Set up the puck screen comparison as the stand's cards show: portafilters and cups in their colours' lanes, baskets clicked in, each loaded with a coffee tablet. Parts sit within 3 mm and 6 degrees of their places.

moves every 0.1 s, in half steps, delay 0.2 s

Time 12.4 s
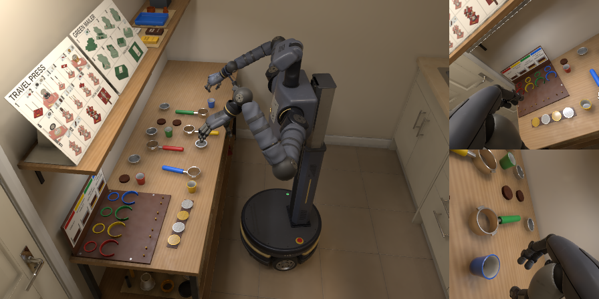C542 R479827768481588543408500460033t516521624i524569626m506569625r490540566l479539560e581749769 L490740539500600500600500506096t515512623i521394624m504394625r487393622l472396602e555745496

Rt500505500i500494500m500495500
Rt500505500i500494500m500495500
Rt500505500i500494500m500495500
R501502502t500505500i500494500m500495500
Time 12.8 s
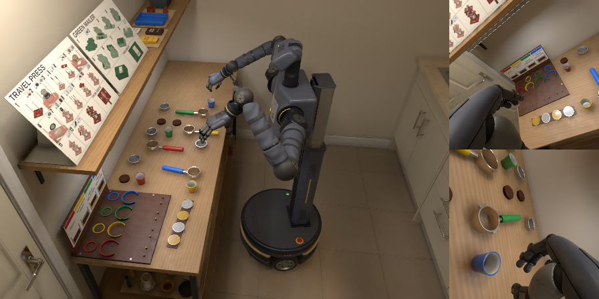C542 R479827769481588543408500460021t515526625i524562626m506563625r490540566l479539560e581749769 L490740539500600500600500506096t515512623i521394624m504394625r487393622l472396602e556745496

R501504502t500505500i500494500m500495500
Rt500505500i500494500m500495500
Rt500505500i500494500m500495500
Rt500505500m500495500
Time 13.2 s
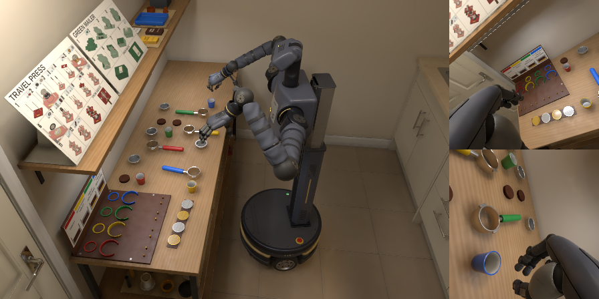C542 R479827769481588543408500460009t515532625i524555626m506556626r490540566l479539560e581749769 L490740539500600500600500506096t515512623i521394624m504394625r487393622l472396602e555745496

Rt500506500
R497506497t500494500i500514501m500511500
R491514493t500484500i500521500m500521500
R485526489t500476500i501527500m500527500
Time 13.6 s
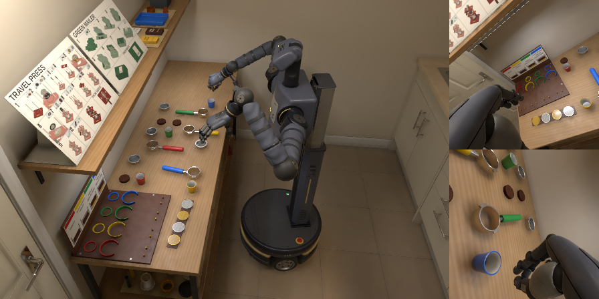C542 R479828769481588543408500460000t515538625i524552626m506553626r490540566l479539560e581750769 L490740539500600500600500506096t515512623i521394624m504394625r487393622l472396602e555745496

R479536484t500476500i500524499m500524500
R482540486
R488534490i499508499
R494522496
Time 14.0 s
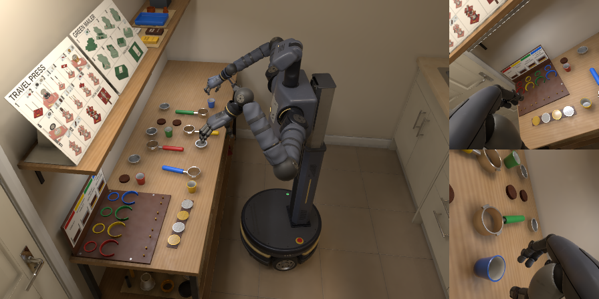C542 R476834766481588543408500460053t515513625i525581626m506581626r490540566l479539560e575753770 L490740539500600500600500506096t515512623i521394624m504394625r487393622l472396602e555745496

hold
hold
hold
hold
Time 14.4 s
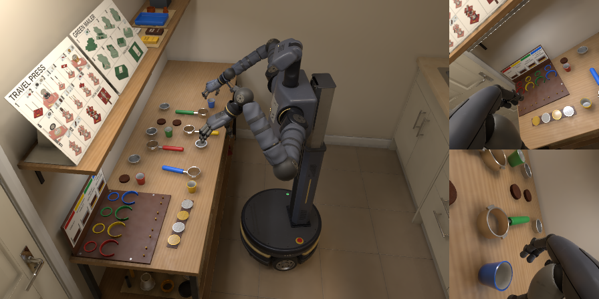C542 R475838765481588543408500460063t515508625i524585625m506585626r490540566l479539560e573754770 L490740539500600500600500506096t515512623i521394624m504394625r487393622l472396602e555745496

hold
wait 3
R498518501
R499536503
R498548501
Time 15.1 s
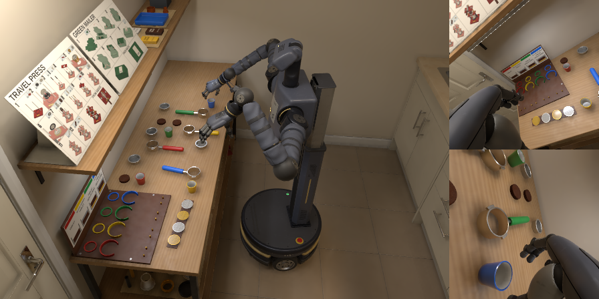C542 R475839765481588543408500460063t515508625i524585625m506585626r490540566l479539560e572755770 L490740539500600500600500506096t515512623i521394624m504394625r487393622l472396602e555745496

R500550500
R500538500
R500522500
R500510500
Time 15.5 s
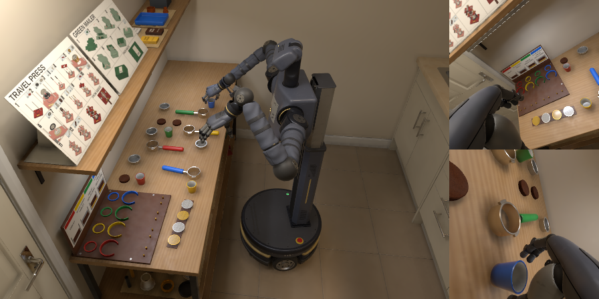C542 R474849766481588543408500460063t515508625i524585625m506585626r490540566l479539560e567758770 L490740539500600500600500506096t515512623i521394624m504394625r487393622l472396602e555745496

hold
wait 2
Rt500504500i500495500m500495500
hold
Ri500495500m500495500
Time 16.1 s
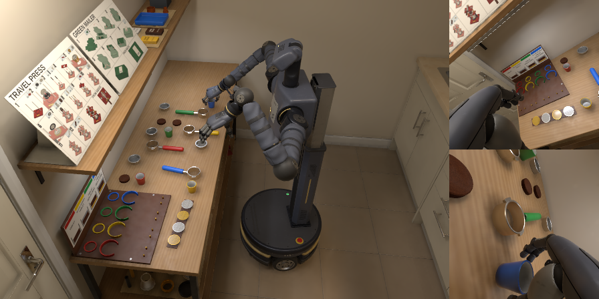C542 R474850765481588543408500460063t515508625i524585625m506585626r490540566l479539560e566758770 L490740539500600500600500506096t515512623i521394624m504394625r487393622l472396602e555745496

Rt500503500i500495500m500494500
Rt500504500i500495500m500494500
Ri500495500m500494500
Rt500504500i500495500m500494500
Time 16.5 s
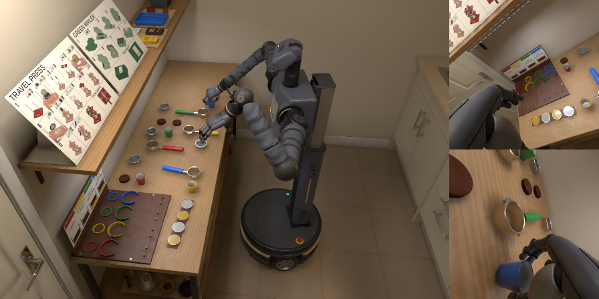C542 R474850765481588543408500460051t515512625i524578625m506578626r490540566l479539560e567758770 L490740539500600500600500506096t515512623i521394624m504394625r487393622l472396602e555745496

Rt500504500i500495500m500494500
Rt500500499i500495500m500500499
Rt500505499i500499500m500498499r500500499
Rt500511498i499498499m500496498r500500497l500500498
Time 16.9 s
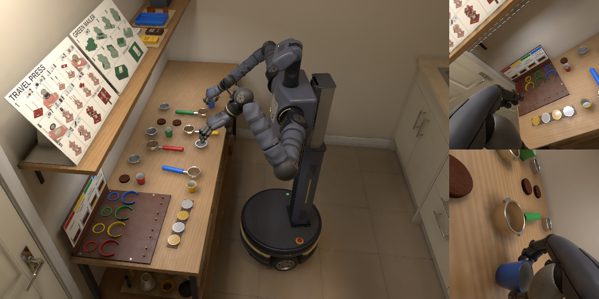C542 R474850765481588543408500460045t515513625i524573626m506573626r490540566l479539560e567758770 L490740539500600500600500506096t515512623i521394624m504394625r487393622l472396602e555745496

Rt501516498i499496499m500493498l500500497
R500496500i499495499r500500497l501500497
R500486500i500493499m500492498r500500497l501500497
R502470499r500500497
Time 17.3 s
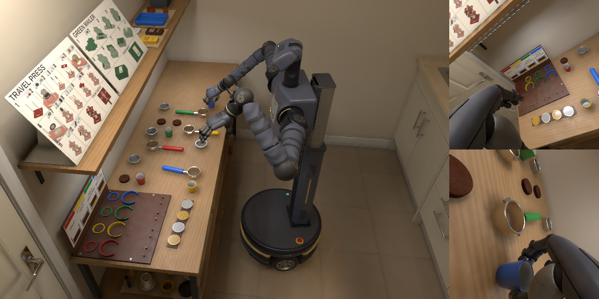C542 R474850766481588543408500460043t515516624i523574625m506573625r490540564l479539558e567758770 L490740539500600500600500506096t515512623i521394624m504394625r487393622l472396602e555745496

R502452499r500500497l500500498
R500434500r500500497l500500498
R500422500
R500426500r500501497l500501498
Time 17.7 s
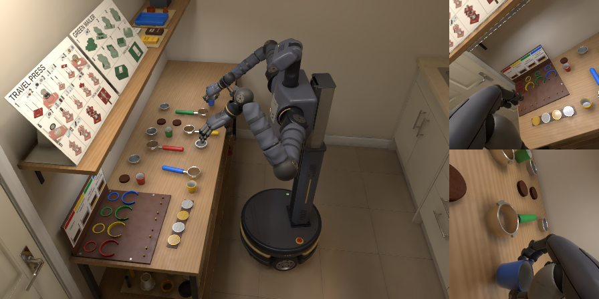C542 R475842766481588543408500460043t516515624i524573625m506573625r490540560l479539555e571755770 L490740539500600500600500506096t515512623i521394624m504394625r487393622l472396602e555745496

R500444500e523492498
R500468500
R500486500r499501499l500501499
R500498500
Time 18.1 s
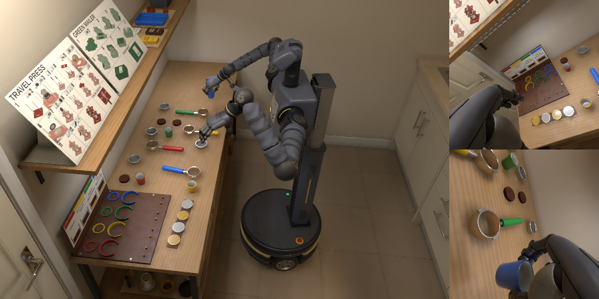C542 R475828765481588543408500460043t516515624i524573625m506573625r491541557l479540552e577752770 L490740539500600500600500506096t515512623i521394624m504394625r487393622l472396602e555745496

hold
Rr500501499l500501499
hold
hold
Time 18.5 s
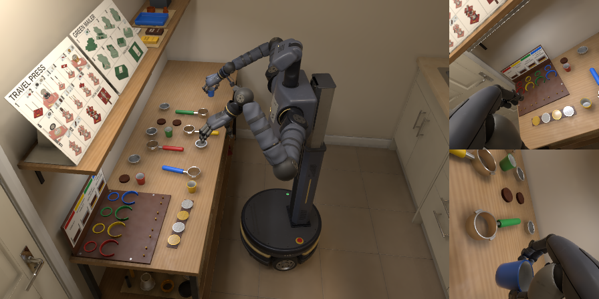C542 R475828765481588543408500460043t516515624i524573625m506573625r490542556l478542551e577752770 L490740539500600500600500506096t515512623i521394624m504394625r487393622l472396602e555745496

B500500504
B500500510
B500500519
B500500526
R499498498 L501500497 B500500534
B500500540
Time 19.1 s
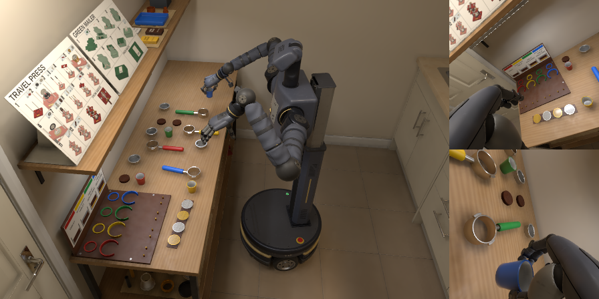C542 R470828761480588542410500457043t516515624i524573625m506573625r490542556l478542551e570752769 L494740535500600500600500510096t515512623i521394624m504394625r487393622l472396602e562745495

R499498498 B500500546
L502500499 B500500552
R499500498 B500500558
B500500564
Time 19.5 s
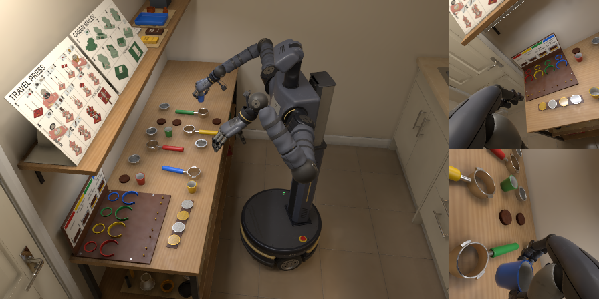C542 R454828745474588539416500446043t516515624i524573625m506573625r490542556l478542551e551752765 L507740524500600500597500522096t515512623i521394624m504394625r487393622l472396602e581745492

R499498498 B500500568
L502500499 B500500572
B500500576
R501500497 B500500579
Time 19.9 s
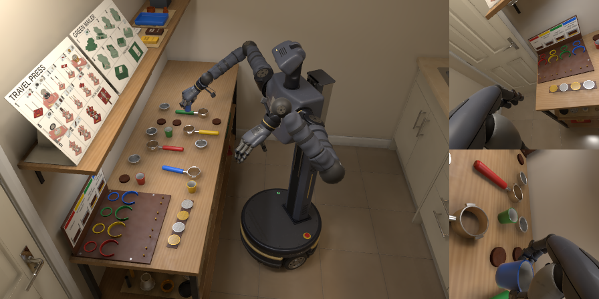C542 R432828711466588533430500428043t516515624i524573625m506573625r490542556l478542551e525752754 L534740508500600500590500544096t515512623i521394624m504394625r487393622l472396602e610745493

R501500497500498500500 L502500499 B500500581
B500500583
B500500584
B500500584
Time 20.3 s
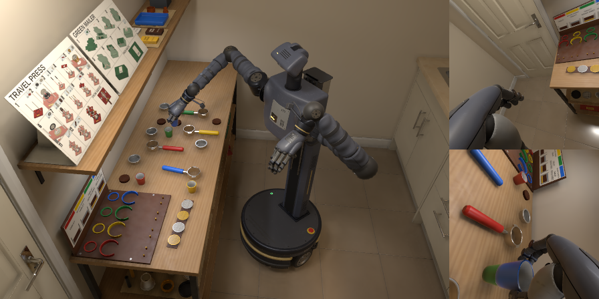C542 R419828676460588525448500415043t516515624i524573625m506573625r490542556l478542551e497752735 L561740499500600500579500562096t515512623i521394624m504394625r487393622l472396602e643745502

B500500583
B500500583
B500500581
B500500579
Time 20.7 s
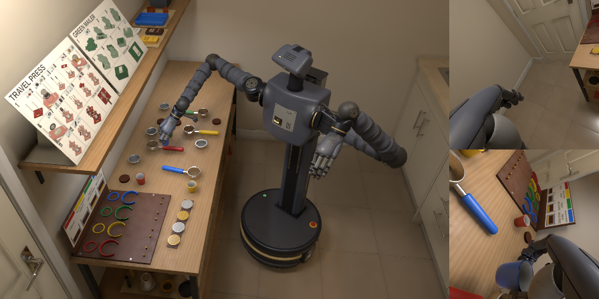C542 R414828632455588514471500404043t516515624i524573625m506573625r490542556l478542551e475752708 L596740496500600500561500579096t515512623i521394624m504394625r487393622l472396602e674745520

B500500575
B500500572
B500500567
B500500562
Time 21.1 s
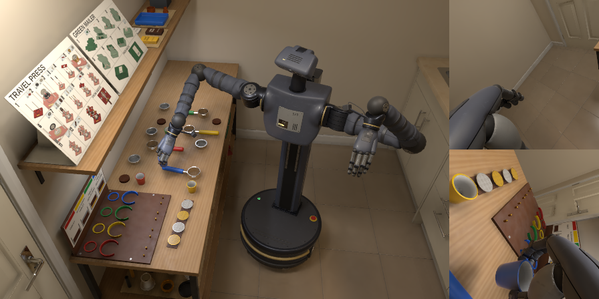C542 R419828590453588503494500400043t516515624i524573625m506573625r490542556l478542551e460752680 L628740501500600500541500591096t515512623i521394624m504394625r487393622l472396602e698745542

R499498503 B500500556
B500500551
R499500503 L498498501 B500500545
B500500538
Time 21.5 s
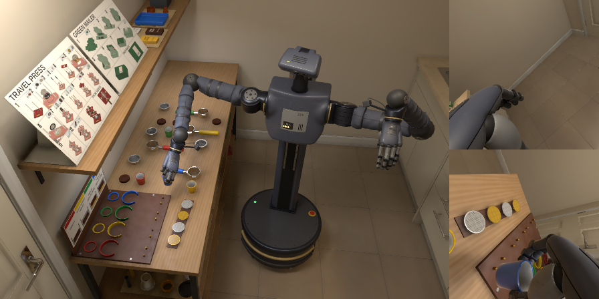C542 R430828560453588494512500401043t516515624i524573625m506573625r490542556l478542551e454752657 L651740510500600500523500597096t515512623i521394624m504394625r487393622l472396602e712745562

B500500531
B500500524
R499500503 L499500498 B500500517
R499500503500502500500 L497500499 B500500509
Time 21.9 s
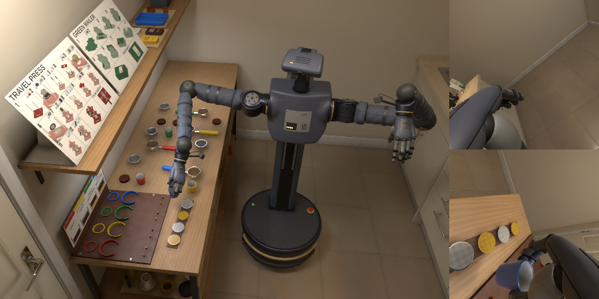C542 R438828543454588489523500403043t516515624i524573625m506573625r490542556l478542551e452752643 L664740518500600500512500599096t515512623i521394624m504394625r487393622l472396602e718745575

R499500503 B502500501
B509500491
B520500481
B531499470
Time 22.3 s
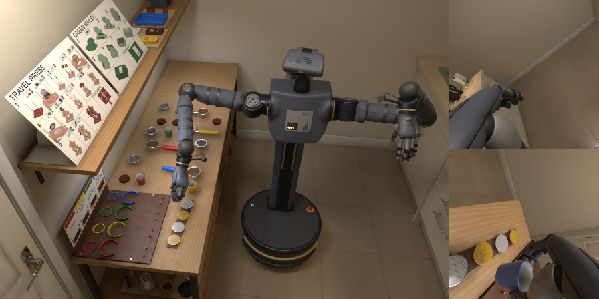C542 R440827540454588489524500403043t516515624i524573625m506573625r490542556l478542551e452752641 L666740519500600500510500599096t515512623i521394624m504394625r487393622l472396602e718745574

R498504494 L498504488 B542499461
L496504489 B550498453
B557497448
B562497442
